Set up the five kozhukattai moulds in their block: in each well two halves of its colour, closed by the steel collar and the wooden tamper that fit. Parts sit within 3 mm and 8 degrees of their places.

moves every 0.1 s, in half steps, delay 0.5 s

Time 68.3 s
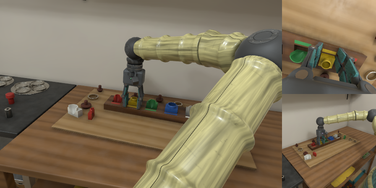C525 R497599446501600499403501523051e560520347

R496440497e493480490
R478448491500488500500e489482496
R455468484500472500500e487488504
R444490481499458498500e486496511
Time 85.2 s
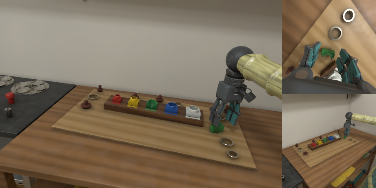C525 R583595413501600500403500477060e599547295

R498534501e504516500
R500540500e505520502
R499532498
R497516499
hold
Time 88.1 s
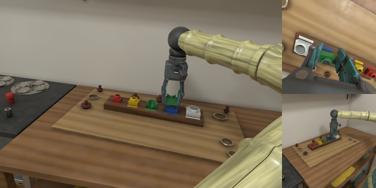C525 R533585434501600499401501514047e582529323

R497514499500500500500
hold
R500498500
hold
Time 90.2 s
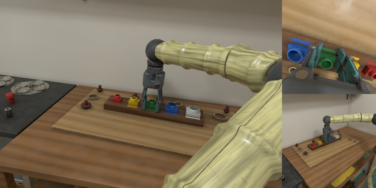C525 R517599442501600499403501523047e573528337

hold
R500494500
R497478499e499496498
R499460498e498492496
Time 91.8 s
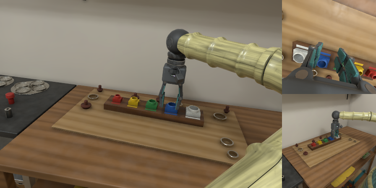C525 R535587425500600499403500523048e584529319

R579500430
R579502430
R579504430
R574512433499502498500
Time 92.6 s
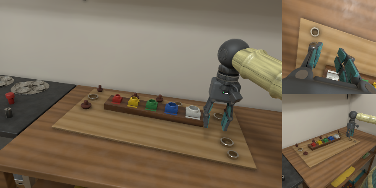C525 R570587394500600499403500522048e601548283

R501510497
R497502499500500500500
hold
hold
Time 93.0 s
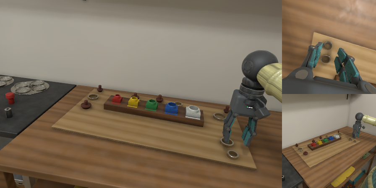C525 R582593383500600500403500523048e605560269

R498514501
R498528501
R498542501
R500546500
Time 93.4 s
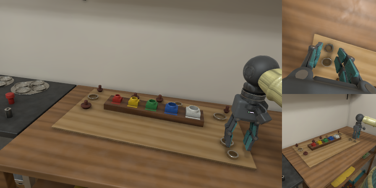C525 R583595382500600499403500523048e605563268

R500538500
R498524501
R498512501
hold
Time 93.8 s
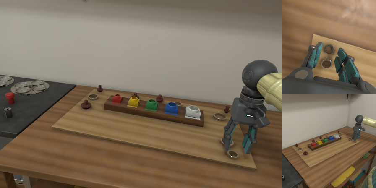C525 R583599382500600499403500523048e605564267

hold
R497498499500500500480
hold
hold
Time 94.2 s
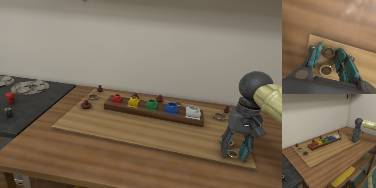C525 R583607383500600499403500523048e606566266

hold
R498496501
R498480501500500500494e500500504
R493460504
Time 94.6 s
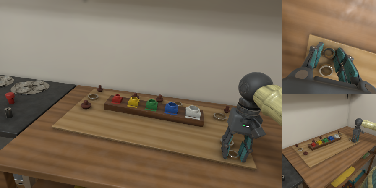C525 R583607382500600499403500523035e606566266

R478440513
R460426528
R441432542
R424446550
R416460556e480440568
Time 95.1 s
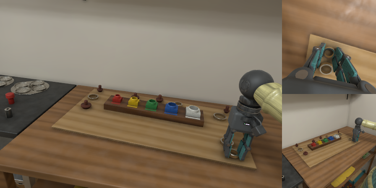C525 R583604383500600499403500523033e606566267

R414470560
R414482562
R416488561
R414490560
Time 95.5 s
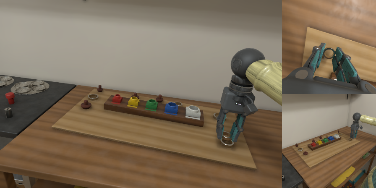C525 R573590390500600499403500523033e604556274

R412492561e463458576
R414496562e462464577
R414500562e458466578
R413500563e454466578
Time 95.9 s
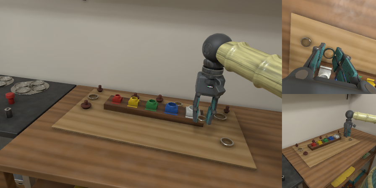C525 R555585403501600499403501523033e598542290

R412500561e450468576
R413500563e446472577
R413500563e444476576
R414498562e443480575
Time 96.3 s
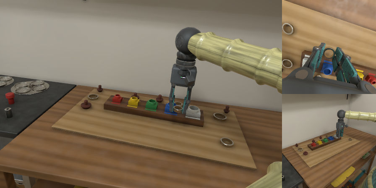C525 R537584416501600499403501523033e590531307

R414500560e440484574
R414500562e435484572
R414500562e432488571
R414500562e431492569
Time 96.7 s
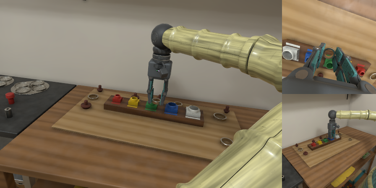C525 R518584430501600499403501523033e579524324

R417506558e432498566
R430516552e441504558
R444524541
R469528524
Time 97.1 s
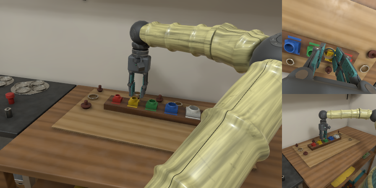C525 R499584443501600499403501523033e565520341

R490526507
R500516500
R502504499
hold
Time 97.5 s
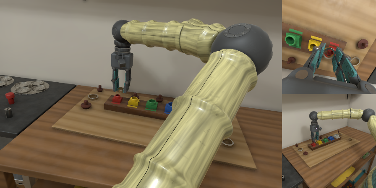C525 R482586455501600499403501523033e550519355

hold
hold
R500504500
R500508500
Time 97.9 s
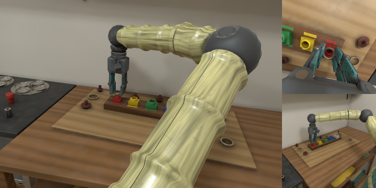C525 R480591457500600500403501523033e547521359

R500510500
R500510500
R497510499
R497510499e504510505
R500510500
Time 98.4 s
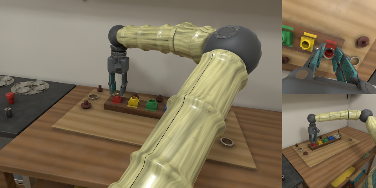C525 R480591457501600500403501523033e547521359

R500510500
R500506500
hold
R500500500
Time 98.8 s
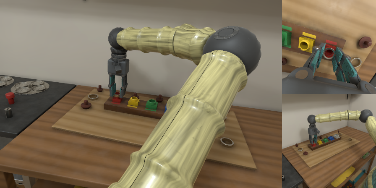C525 R480593457501600499403501523033e547521359

hold
hold
R500500500500500500510
R500500500500500500509
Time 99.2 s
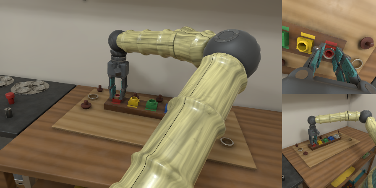C525 R480595457501600499403501523033e548523360

hold
hold
R497494499
R498478501
R495462503500500500520
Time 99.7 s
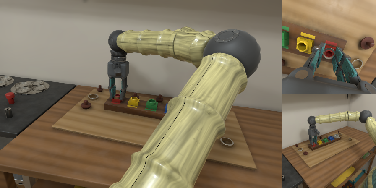C525 R480596457501600500403501523040e548523360

R480460510
R459468520e463492520
R433482535e441500540
R415498544e427506551
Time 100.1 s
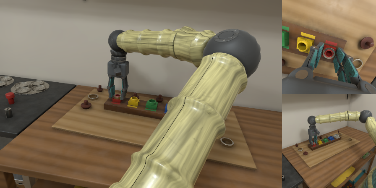C525 R480595457500600499403501523043e548523360

R407506547e417508554
R413512545e420512550
R427522538e434516543
R445528529e451518533
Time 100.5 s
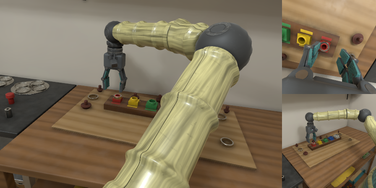C525 R474587460500600499403500523063e543520361

R468530516
R486522507
R496512502
R500504500
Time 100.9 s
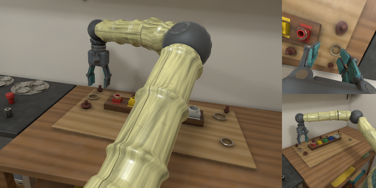C525 R455589470501600499403501523063e526522372

hold
hold
R500512500
R500528500
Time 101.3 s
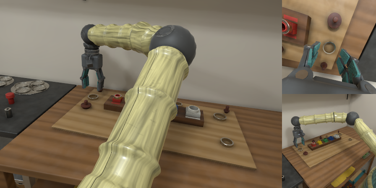C525 R449594474501600499403501523063e519525377

R500544500e506520508
R500546500e507524510
R499538498
R499526498
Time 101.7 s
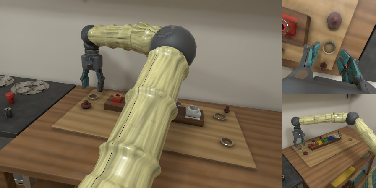C525 R449595474501600500403501523063e519525377

hold
R500504500
R500500500500500500481
hold
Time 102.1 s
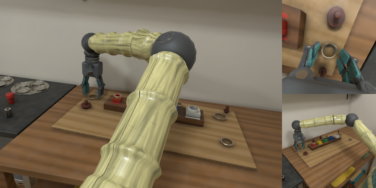C525 R449604474501600499403501523063e520529379

hold
hold
R500496500
R500480500500500500494
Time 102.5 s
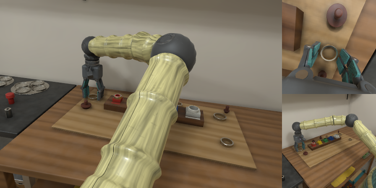C525 R449606474501600500403501523062e520530379

R505460497
R524436490e517474480
R548424483e535472472
R571430477e552472461
R586448471e563478456
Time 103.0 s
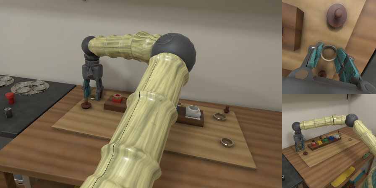C525 R449606474501600499403501523048e520530379

R594464470e570484452
R600474467e571490450
R601482466e571494450
R603488465e570498448
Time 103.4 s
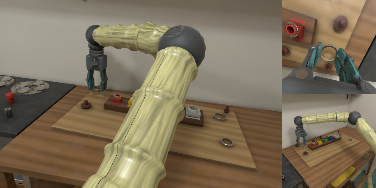C525 R456592471501600500403501523048e524524375

R603492465e570504448
R601498466e568508447
R601498466e563510447
R601498466e560510446
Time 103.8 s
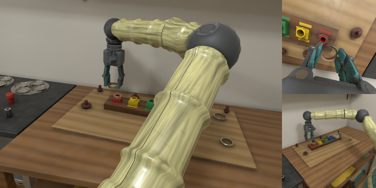C525 R477585464500600500403500523048e539521365

R603498465e558512445
R601500466e556514446
R601502466e554518447
R600504467e550518447
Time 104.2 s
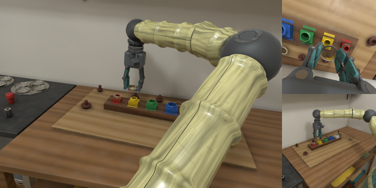C525 R499584457500600500403500523048e555521353

R586514471e542520455
R566524476e534520465
R539528488e520516481
R513526496e509512496
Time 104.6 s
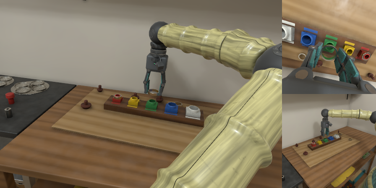C525 R522584449500600500403500523048e568524341

R500516500
hold
R497498499
hold
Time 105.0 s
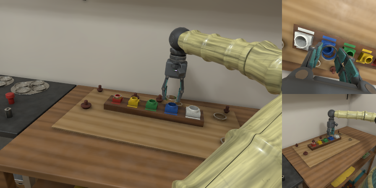C525 R539588443500600499403500523048e577529331

hold
hold
hold
R497498499
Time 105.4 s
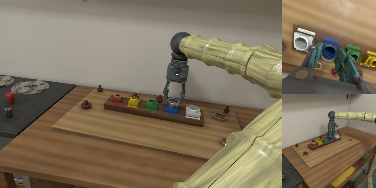C525 R540591443500600499403501523048e579530330

hold
R498498501
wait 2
R497500499
R497504499
R497508499
R500510500
R500510500
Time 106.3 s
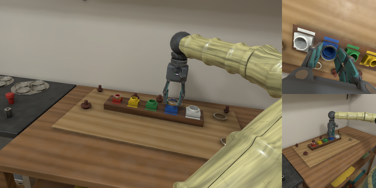C525 R540591443500600499403501523048e579530330

R500510500
R498510501
R498508501
R497506499
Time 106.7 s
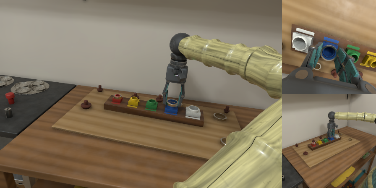C525 R539592443500600499403501523048e579530330

R499504498
hold
hold
R498500501500500500510
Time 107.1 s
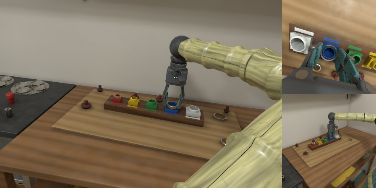C525 R539595443500600499403500523048e579531330

hold
hold
hold
hold
R500486500
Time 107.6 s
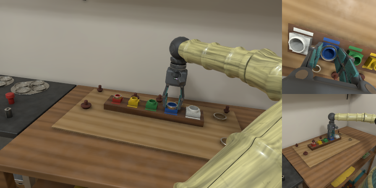C525 R539595443500600499403501523048e579531330

R500470500500500500509
R511460499e499494494
R527462500e505500491
R556476501e511504486
R583488502e515508481
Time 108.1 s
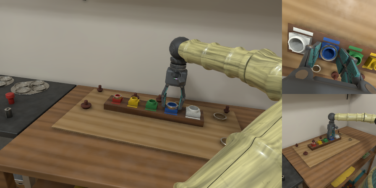C525 R539595443500600499403500523058e579531331

R598496501e518516482
R601500502e516518483
R599500503e514516487
R599500503e513516489
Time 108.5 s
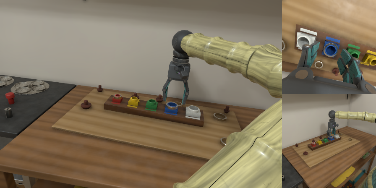C525 R542588443500600499403500523067e579530329

R601502502e511516495
R598510501e508516498
R584518504501500497500e507518501
R568526502
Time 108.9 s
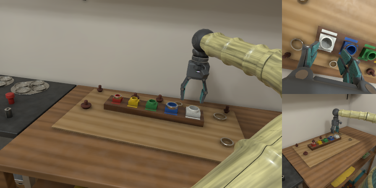C525 R562587444500600499403500523067e582533326

R545528500
R522526500
R504516500
hold
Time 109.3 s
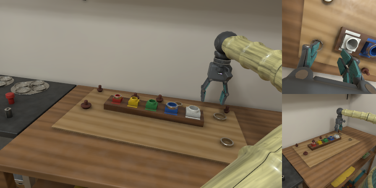C525 R584588444499600499403500523067e585537325

hold
R498498501
hold
hold
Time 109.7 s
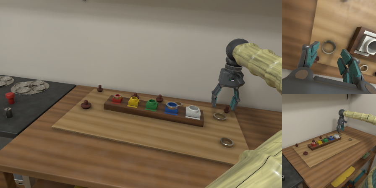C525 R595594444500600499403500523067e586540325

R497512499
R497528499
R500542500
R500546500e508520498
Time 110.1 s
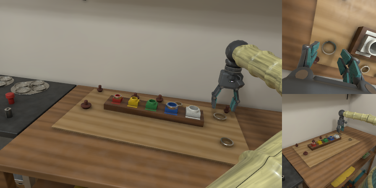C525 R595595444501600499403501523067e586540325

R497538499e507518501
R497526499e504512500
R499510498
hold
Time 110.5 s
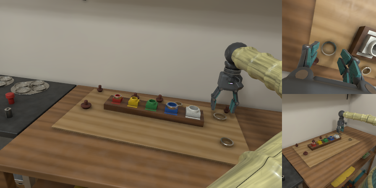C525 R595598444501600499403501523067e586541325

R500498500
R498498501500500500481
hold
hold
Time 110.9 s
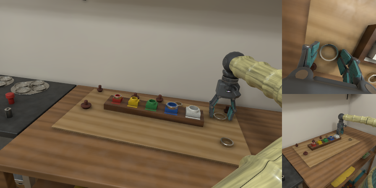C525 R595606444501600499403501523067e588544325

hold
R500496500
R498480501500500500494
R495460498
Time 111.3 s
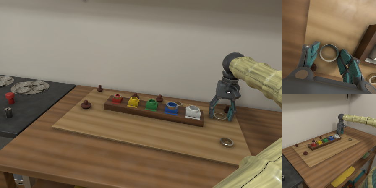C525 R595607444500600499403501523063e588545325

R482432495
R465416493e492470493
R438424488e493470490
R417448485e494474487
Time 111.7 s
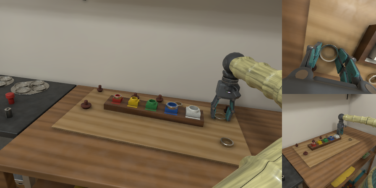C525 R595606444500600499403501523053e588544325

R402472481e497480488
R397490481e497484490
R407502483e498488492
R426510485e499494498
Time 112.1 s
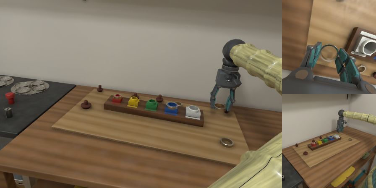C525 R590592443501600500403501523053e586539324

R455518491e502502499
R483522497
R496516500
hold
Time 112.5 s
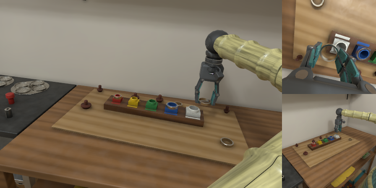C525 R570587439501600500403501523053e586535321

hold
hold
R500500500
R500504500
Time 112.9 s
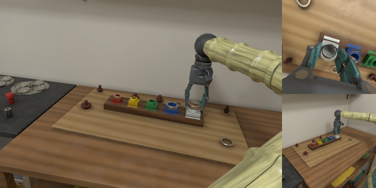C525 R562591438500600499403501523053e586534321

R498508501
R498510501
R498510501
R500510500
R499510498
